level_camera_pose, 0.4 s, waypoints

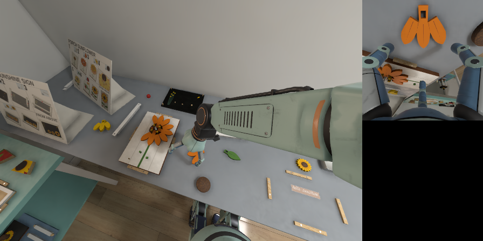R 23 516 190, -26 96 -3, -33 -12 -94, 126, tips 0 -71 147, 61 35 146, -61 35 146. Base. Camera 574, 0 83 56, 100 0 0
R506629297474596497467488406126t500500500i500500500m500500500 B500500500

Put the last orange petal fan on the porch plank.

R506638297475597496468488406126
